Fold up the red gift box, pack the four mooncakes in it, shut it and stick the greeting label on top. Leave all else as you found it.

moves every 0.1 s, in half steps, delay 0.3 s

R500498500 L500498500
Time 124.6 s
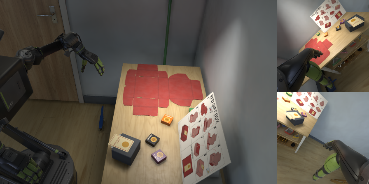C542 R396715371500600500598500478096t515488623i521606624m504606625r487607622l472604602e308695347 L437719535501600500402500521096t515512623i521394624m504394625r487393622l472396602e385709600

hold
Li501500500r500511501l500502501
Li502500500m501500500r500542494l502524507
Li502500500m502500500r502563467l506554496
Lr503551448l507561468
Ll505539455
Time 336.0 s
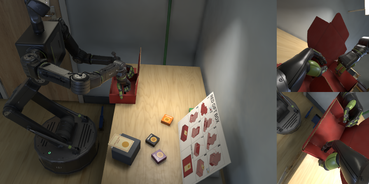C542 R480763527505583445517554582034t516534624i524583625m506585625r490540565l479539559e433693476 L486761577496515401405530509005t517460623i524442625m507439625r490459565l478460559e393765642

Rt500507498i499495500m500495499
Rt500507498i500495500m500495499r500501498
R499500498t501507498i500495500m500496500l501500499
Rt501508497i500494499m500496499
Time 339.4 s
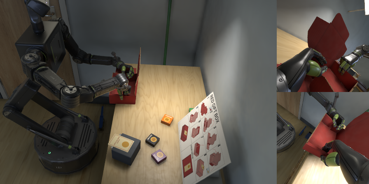C542 R480763523499599484512516598004t516551621i523570624m506571624r490543556l478542551e423701462 L486761577496515401405530509005t517461623i524442625m507440625r490459565l478460559e392765642

R499524498487500503500
R497528495486500504500t503520490i499490498m500492498
R497530495486500504500t504524487i499492499
R498530493487500503500
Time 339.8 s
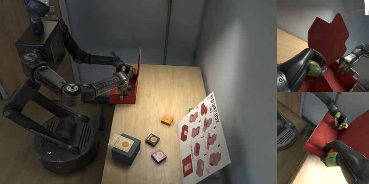C542 R480764524499598479512521597004t515549622i523567623m506568622r490543556l478542551e425701464 L486761577496515401405530509004t517460623i524442625m507440625r490459565l478460559e393765642

R498530493
R498530493493502504500
hold
hold
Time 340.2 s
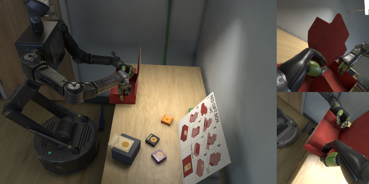C542 R480765524498596472511528595004t515547622i523566624m506568622r490543556l478542551e427700466 L486761578496515401405530509004t517460623i524442625m507440625r490459565l478460559e393765642

Rt504523488i499493498m500494499
R496530493t503519491i499496499m500496500r499500500
R496532493t502515493i500497500m500498501
Rt502513494i500498500m500499501
R496532491t502512495i500499500m500500501
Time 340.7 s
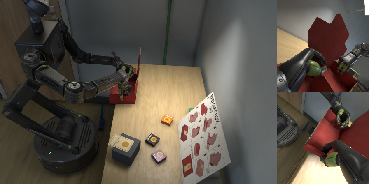C542 R480765524498596471512529595004t515547622i523566624m506568622r490543556l478542551e427700467 L486761578495515401405530509004t517460623i524442625m507440625r490459565l478460559e393765642

R496532491496500505500t502511495r500500501
Ri499500500
R496530491t501510496m500501500
hold
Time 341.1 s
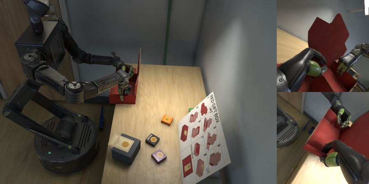C542 R480766524499596471512529595006t515546623i523566624m506568623r490543554l478542551e427700467 L486761578495514401405530509004t517460623i524442625m507440625r490459565l478460559e393765642

Rt501510496
Ri501500500
Rt501510496
hold
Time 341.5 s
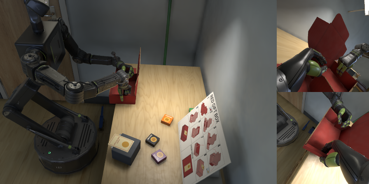C542 R480766524500595470511530595008t515545623i522567624m506569623r490543554l478542551e427700467 L486761578496514401405530509004t517460623i524442625m507440625r490459565l478460559e393765642

hold
R496524491t501505498r500500501
Rt500499500r500500501
R496522491t500498500i500502500m500502500r500500501
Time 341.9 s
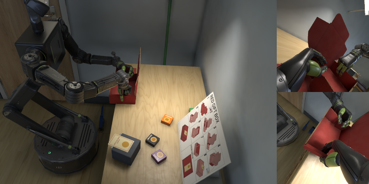C542 R480766524500595470511530595008t515545623i523567624m506569623r490543554l478542551e427700467 L486761578495514401405530509004t517460623i524442625m507440625r490459565l478460559e393765642

R494518490t500496500i500505500m500505500r500500501
R495512488t500483500i500512501m500511501r500498502l500499501
R495508488501502504500t500464500i500521501m500520501r500498506l501498505
R496502491505502504500t500471501i500515501m500514502r500497512l500499503
R496496493507502504500t500483500i500505500m500505501r500498511l501498506
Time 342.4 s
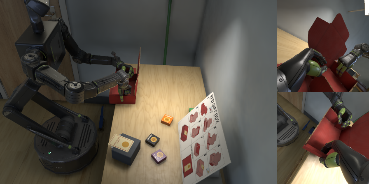C542 R480766525499595470511530595013t515542623i523569624m506571623r490543553l478542551e428700467 L486761578495514401405530509004t517460623i524442625m507440625r490459565l478460559e393765642

R497492495510502503500i500496500m500496500r500499510
R499488498510502503500i500496500r500500508
R499484502510500501500r499501508l500500502
R501482504508500500500r500501502
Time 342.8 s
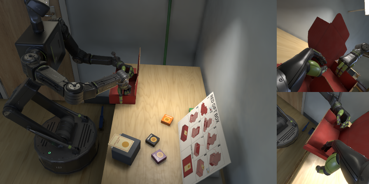C542 R480765524498596473511527596062t515511624i524587625m506588625r490540562l478540555e426700466 L486761577496515401405530509004t517460623i524442625m507440625r490459565l478460559e392765642

R499484504506500500500r500501498
R499488502504500499500r500500496
Rr500500498
R499498502502500501500r500500498
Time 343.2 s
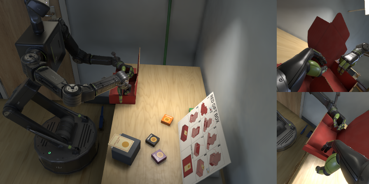C542 R480762524498598480512520597059t515510624i524584625m506584625r490540571l478539559e425700464 L486761577496515401405530509004t517460623i524442625m507440625r490459565l478460559e392765642

hold
hold
R500476506504500501500e501484498
R500454515508500500500
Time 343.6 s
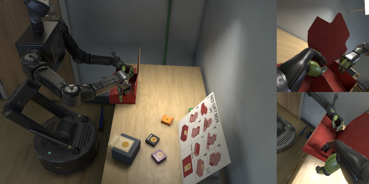C542 R480761524498598483511517598059t515510624i524584625m506584625r490540567l478539559e424701463 L486761577496515401405530509004t517460623i524442625m507441625r490459565l478460559e392765642

R500448531511500497500
R497456549513502497500
R495476569517502499500
R492502579517502499500
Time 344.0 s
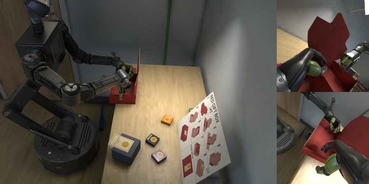C542 R480756526498599486511514598059t515510624i524584625m506584625r490540566l478539559e424698462 L486761577496515401405530509004t517460623i524442625m507441625r490459565l478460559e392766642

R493540560511502499500
R496566536506500500500e506534516
R498580516504500499500e503536513
R498580506
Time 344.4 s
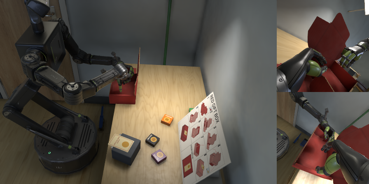C542 R479752542500600499513501599059t515510624i524584625m506584625r490540566l478539559e427701467 L486761577496515401405530509004t517460623i524442625m507441625r490459565l478460559e393766642

R498566501
R498548499 L499512502
R500532500 L499506502
R499522502 L499496502
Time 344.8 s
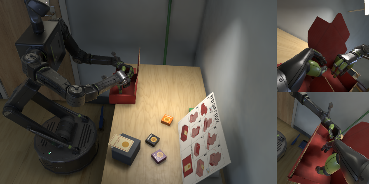C542 R479767545500600501513499599059t515510624i524583625m506584625r490540566l478539559e427707469 L486761577496515401405530509004t517460623i524442625m507441625r490459565l478460559e392765642

R498522499 L497480503499500504500
R497522497t499503501 L496466507503502503500
Rt498504501 L490458520519504505500t500501500r500501501l501500501e511472574
Rt498505501m500500501 L480456534533506507500e515448608
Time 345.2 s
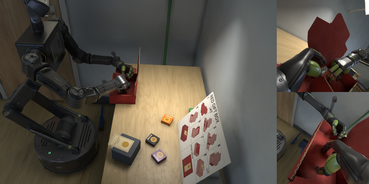C542 R479773545501600501513499599061t516508624i524583625m506584625r490540566l478539559e427711470 L486760577496515401405529509007t516463624i524442625m506441625r490459565l478460559e392765643

Rm500500501 L470458548545508509500e520426620
Rt497506501 L465462557554510509500
Ri500501500 L459474563554512501500
Rt498504500i500500501 L456486567550516491500
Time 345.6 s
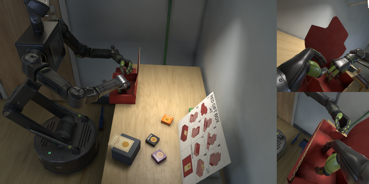C542 R479773546501600500513500599061t516507624i524583625m506583625r490540566l478539559e427711470 L483752582492528404404524515008t515465624i524442625m506441625r490460566l479461560e394759657

Rt499507500i500497500m500498500r500500499l501500499 L451502571545520481500
Rt499512499i500494499m500495499r500500497l501500497 L445516578541524474500
Rt499517499i499492499m500493499 L441524579538526469500
Rt499516499i500495500m500495499r500500497l501500497 L442524579536526468500
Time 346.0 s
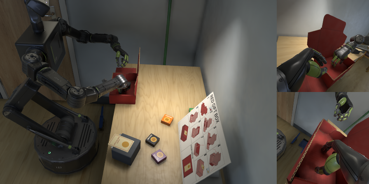C542 R479773546501600500513500599061t516507625i524584626m506583625r490540566l478539559e427711470 L474748596485563424406515531008t515465624i524442625m506441625r490460566l479461560e396741679

R495522496504500501500t499512499i500499500m500500501r500500497l501501498 L446524574535524470500
Rt499509500i500500501m500503501l500500498 L449522571533522472500
Rt499507500i500501500m500504500r500500497l500500498 L451520563530520473500e437448526
Rt499505500i500502500m500504500r500501498l500501498 L455520558528520475500e431500501
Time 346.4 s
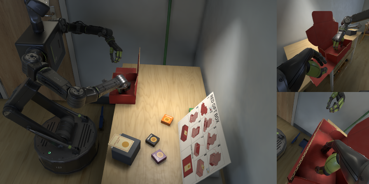C542 R479773545501600499513501599054t516509624i523579625m506577624r490540563l479539556e427711470 L461753615491585448418523552008t515465624i524442625m506441625r490460566l479461560e383729691

Rt499504500m500503500r500501499l500501500 L457520557527520478500e426540483
Ri500503500r500501501l500500502 L465518550524516482500e435540480
Rt499503500r500500502l500499503 L473514538518510486500
Rm500502500r500500503 L486508521510506493500
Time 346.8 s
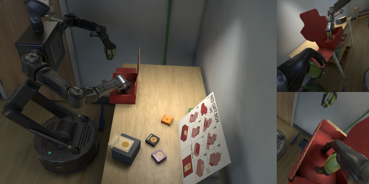C542 R479773545501600500514500599056t516509624i523579625m506581625r490541560l479540553e427711470 L450759631505596473435524572008t515465624i524442625m506441625r490460566l479461560e364722696

Rl500500502 L498502508504502499500
Rm500502501r500500502 L502500501
hold
Rr500499501l501500501
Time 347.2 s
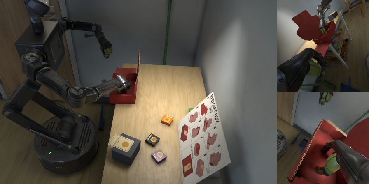C542 R479773545501600500514500599057t516508624i523579625m506581625r490541562l478540556e427711470 L445761639513598483442521579008t515465624i524441625m506441625r490460566l479461560e357725693

Rt499503500
Rr500500501
Ri500502500 L503498497
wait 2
Rl500499501
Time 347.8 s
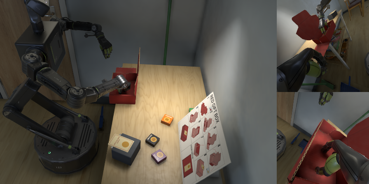C542 R479773545501600500514500599058t516508624i523581625m506581625r490540564l479540558e427711470 L445761639512598483442520579008t515465624i524441625m506441625r490460566l479461560e358725694

hold
Lt500496500i498494500m498493500r500501494l500501496
Li498490501m499492500
Li498486502m499487504r500501495l500501496
Lt500498500i498486502m500487504r500501497
Li500486501m500486503
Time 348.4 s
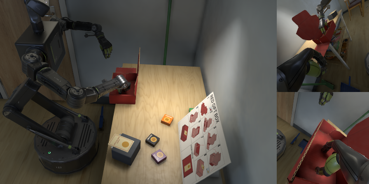C542 R479773545501600500514500599059t516507624i523582625m506581625r490541565l479539559e427711470 L445761639512598483442520579011t515463624i522436625m505436625r490461562l479461557e358725694

Li500486500m500486502
Li501486499m500486501
Li501486499m500486501
Li501486498m500486500
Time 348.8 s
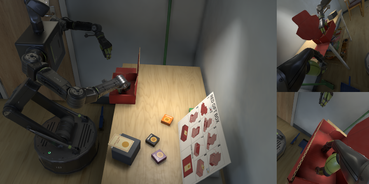C542 R479773545501600500514500599059t516507624i523582625m506581625r490541565l479539559e427711470 L445761639512598483442520579025t515461624i521421627m505421629r490462559l479462555e358725694

Li501486497m500486499
Li501486496m500485498
Li501487495m500486497
Li501487495m500486496
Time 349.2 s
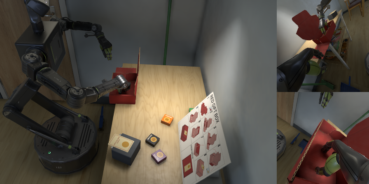C542 R479773545501600500514500599059t516507624i523582625m506581625r490541565l479539559e427711470 L445761639512598483442520579043t515461624i522402626m504403630r490462559l479462555e358725694

L501518496i501487494m500486495
L500550494499498498500i501488493m500486494
L496576486495492495500i501490494m500486494
L489594478490484491500i501490493m500487493
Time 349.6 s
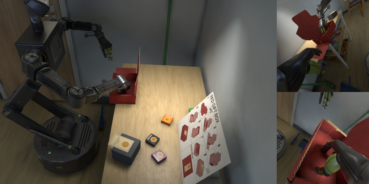C542 R479773545501600500514500599059t516507624i523582625m506581625r490541565l479539559e427711470 L445761639512598483442520579061t515461624i523385620m504385626r490462559l479462555e358725694

L487600473487478486500i501490493m500488493
L486598469484474483500i501493494m500491494
L498582468485476486500m500495497
L522556473489482489500i500498498
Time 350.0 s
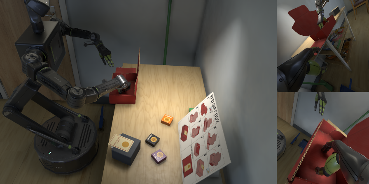C542 R479773545501600500514500599059t516507624i523582625m506581625r490541565l479539559e427711470 L443779636518596479437528572076t515461624i525371611m504367618r490462559l479462555e352733688

L544526477494488492500
L553504482497494495500
L550482491497502497500
L537462502498510499500
